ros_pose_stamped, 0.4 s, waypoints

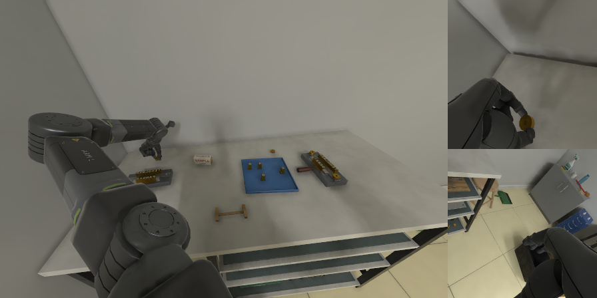R 319 -387 242, 0 0 -100, 100 0 0, 96, tips 15 -12 123, 21 106 124, 4 106 125, -13 107 122, -28 104 102. L 117 805 39, 0 0 -100, 47 -88 0, 9, tips 16 -29 124, 16 -62 125, 7 -44 69, -10 -40 61, -21 -40 55. Base. Head 56 32. Camera 83 75 501, 43 70 -57, 82 -57 -7
right_pose: {position: {x: 0.3189, y: -0.3867, z: 0.2418}, orientation: {x: 0.706, y: 0.708, z: 0.000, w: 0.000}}
right_gripper: {position: 0.0960}
right_thumb: {thumb_x: 0.0150, thumb_y: -0.0120, thumb_z: 0.1231}
right_index: {index_x: 0.0211, index_y: 0.1057, index_z: 0.1242}
right_middle: {middle_x: 0.0039, middle_y: 0.1063, middle_z: 0.1253}
right_ring: {ring_x: -0.0125, ring_y: 0.1067, ring_z: 0.1216}
right_little: {little_x: -0.0282, little_y: 0.1044, little_z: 0.1022}
left_pose: {position: {x: 0.1168, y: 0.8054, z: 0.0393}, orientation: {x: -0.970, y: -0.244, z: 0.000, w: 0.002}}
left_gripper: {position: 0.0086}
left_thumb: {thumb_x: 0.0156, thumb_y: -0.0291, thumb_z: 0.1241}
left_index: {index_x: 0.0155, index_y: -0.0619, index_z: 0.1253}
left_middle: {middle_x: 0.0066, middle_y: -0.0435, middle_z: 0.0692}
left_ring: {ring_x: -0.0097, ring_y: -0.0401, ring_z: 0.0609}
left_little: {little_x: -0.0208, little_y: -0.0402, little_z: 0.0548}
base: {forward: 0.0000, left: 0.0000, turn_left: 0.000}
head: {pan: 0.969, tilt: 0.561}

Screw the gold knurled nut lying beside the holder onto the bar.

right_pose: {position: {x: 0.3187, y: -0.3870, z: 0.2418}, orientation: {x: 0.706, y: 0.708, z: 0.000, w: 0.000}}
left_pose: {position: {x: 0.1169, y: 0.8047, z: 0.0989}, orientation: {x: -0.970, y: -0.244, z: -0.001, w: 0.001}}
left_gripper: {position: 0.0000}
left_thumb: {thumb_x: 0.0165, thumb_y: -0.0461, thumb_z: 0.1188}
left_index: {index_x: 0.0183, index_y: -0.0448, index_z: 0.1192}
left_middle: {middle_x: 0.0067, middle_y: -0.0436, middle_z: 0.0648}
left_ring: {ring_x: -0.0096, ring_y: -0.0411, ring_z: 0.0573}
left_little: {little_x: -0.0210, little_y: -0.0406, little_z: 0.0519}
